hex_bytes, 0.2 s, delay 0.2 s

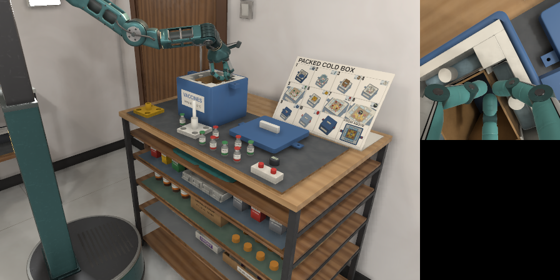R 63 382 1407, 25 94 24, -24 30 -92, 8, tips 0 -13 149, 11 6 149, -9 5 149. Base. Camera 1438, 0 44 90, 100 0 0

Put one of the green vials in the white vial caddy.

8E99977247617EB953DC08007B282386083483879683F837800800800
